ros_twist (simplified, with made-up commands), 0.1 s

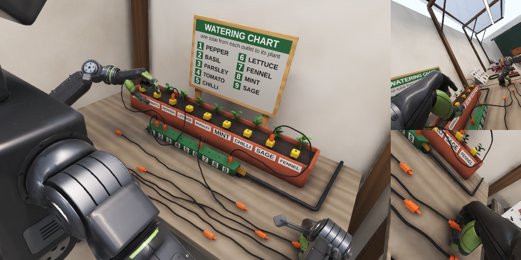R 459 -503 -4, 0 0 -100, 98 18 0, 5, tips 18 31 107, 19 58 108, 6 43 74, -10 40 66, -21 39 60. L 488 93 254, 20 -74 -64, -41 53 -74, 23, tips 15 -20 124, 15 -73 125, 6 -44 74, -10 -40 66, -21 -39 60. Base. Camera -97 -470 664, 70 45 -56, 58 -81 8

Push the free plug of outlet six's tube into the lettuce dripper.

right_twist: {linear: {x: 0.000, y: 0.000, z: 0.000}, angular: {x: 0.00, y: 0.00, z: 0.00}}
right_gripper: {position: 0.004}
right_thumb: {thumb_x: 0.000, thumb_y: -0.005, thumb_z: -0.013}
right_index: {index_x: 0.000, index_y: 0.010, index_z: -0.013}
right_middle: {middle_x: 0.000, middle_y: 0.000, middle_z: 0.000}
right_ring: {ring_x: 0.000, ring_y: 0.000, ring_z: -0.013}
right_little: {little_x: 0.000, little_y: 0.000, little_z: 0.000}
left_twist: {linear: {x: 0.000, y: 0.000, z: 0.000}, angular: {x: 0.00, y: 0.00, z: 0.00}}
left_gripper: {position: 0.022}
left_thumb: {thumb_x: 0.000, thumb_y: 0.000, thumb_z: 0.000}
left_index: {index_x: 0.000, index_y: 0.000, index_z: 0.000}
left_middle: {middle_x: 0.000, middle_y: 0.000, middle_z: 0.000}
left_ring: {ring_x: 0.000, ring_y: 0.000, ring_z: 0.000}
left_little: {little_x: 0.000, little_y: 0.000, little_z: 0.000}
cmd_vel: {linear: {x: 0.000, y: 0.000}, angular: {z: 0.00}}
